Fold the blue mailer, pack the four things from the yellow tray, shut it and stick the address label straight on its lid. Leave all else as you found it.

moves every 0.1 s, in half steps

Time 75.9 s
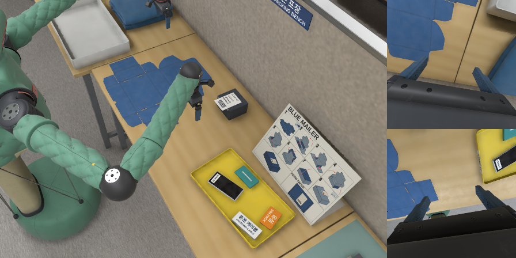C552 R502796506500600500549500413110e441758396 L464799665500600500451500587110e344771699

R497496500 L497498500
B499496500
B495487500
B490476500
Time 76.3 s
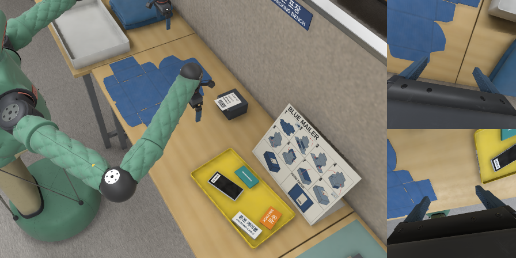C552 R502796503500600500549500413110e441758393 L464800662500600500451500587110e345771696

B485465500
B482456500
B480451500
B480452500
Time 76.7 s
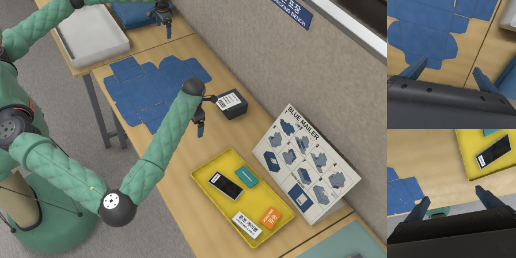C552 R504796485500600500549500413110e443758375 L466798643500600500451500587110e347770677

B481454500
B484461500
L494500508 B488470499
B493483499
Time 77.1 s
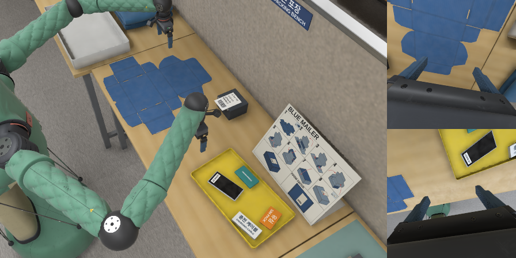C552 R507796467500600500549500413110e446758358 L468799626500600500451499587110e348771660

hold
hold
hold
hold
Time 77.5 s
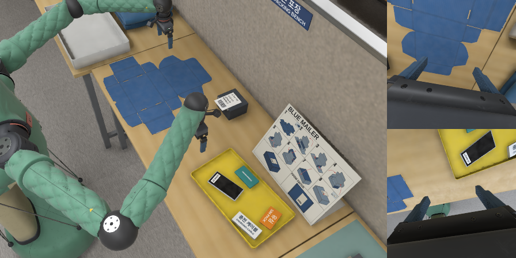C552 R507796466500600500549500413110e446758356 L468799625500600500451500587110e349771658

hold
hold
hold
hold
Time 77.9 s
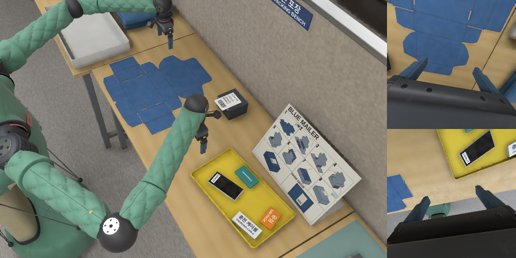C552 R507796465500600500549500413110e446758355 L469799624500600500451500587110e349771658

hold
hold
R487510515500500500480 L491510491493486503490
R479524534 L487522484488472504500
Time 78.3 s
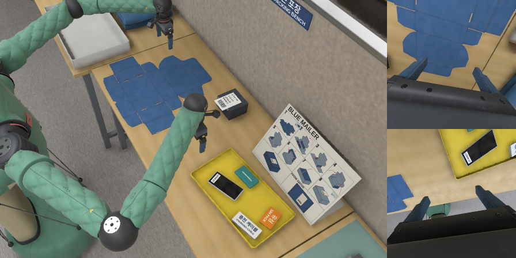C552 R506797467500600500549500413110e446758356 L468800624499600498448501585110e349771658

R473530545502500501500 L485532482485468504500
R473528545 L485530482483468503500
R473528542 L487530481482468505500
R473528542503500500500 L487526481482466505500
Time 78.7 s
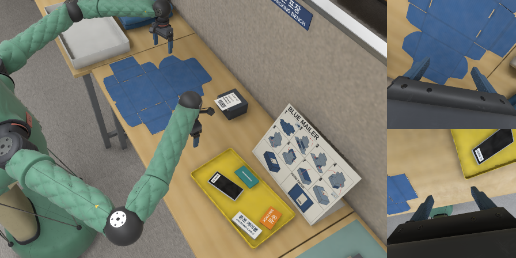C552 R500805477499600501549501413090e449759360 L465808619498599484427509568100e347778659

R473528542e521502532 L487528481483466503500
R473528542502500501500e521502532 L485528482485468504500
R473528542e521502532 L484530481484468506500
R473528542502500501500 L487530481482468505500
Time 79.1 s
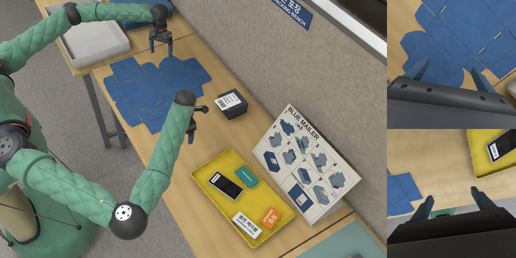C552 R495811486499600502549502413090e452759365 L463815615500596473412513546100e343785661

R476528542 L485528482483468503500
R475530543502500501500 L485530482483468503500
R473528542 L487528481483468503500
R473528542503498500500 L487528481483468503500
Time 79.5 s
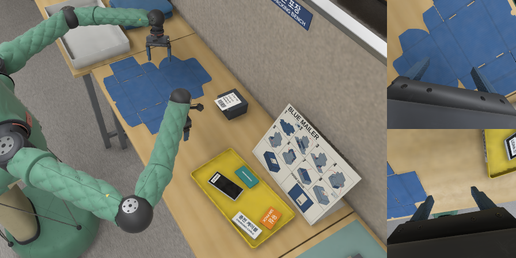C552 R490819495498600503549503413090e456761371 L460821611505592462404515522100e337791663

R474528540 L485530482484468506500
R476526542502500501500e522502542 L485528482484468506500
R475528543 L487530481483468503500
R475528543502500501500 L485528482483468503500
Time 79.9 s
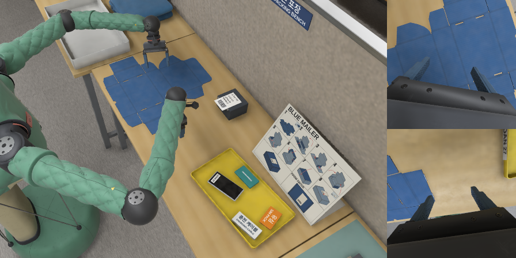C552 R485825504497600504549505413090e460761377 L458829607513587453401512496100e331798665

R474528540 L485528482483468503500
R474528540503500500500 L487528481485468504500
R474528540 L487530481484468506500
R474530540502500501500 L488530479482468505500e476526503
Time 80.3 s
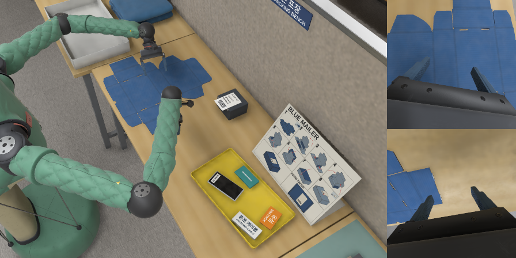C552 R480832513497600505549506413090e463764384 L456835603521582447404506471100e324804667

R475528543 L485528482483468503500
R476528542 L484530481486470502500
R474530540e519512550 L483540476489476502500
R476528542e518510551 L482550473492484501500
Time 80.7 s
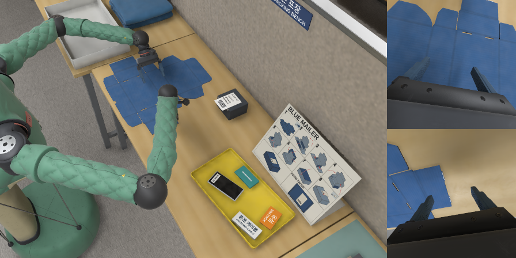C552 R476838521497600505549506413090e466766393 L453842599530578445411501454100e316809668

R476528542e517512549 L488548479494492501500
R475530539e516516550 L494540491
R477528540 L498526499
R475528539 L497524498
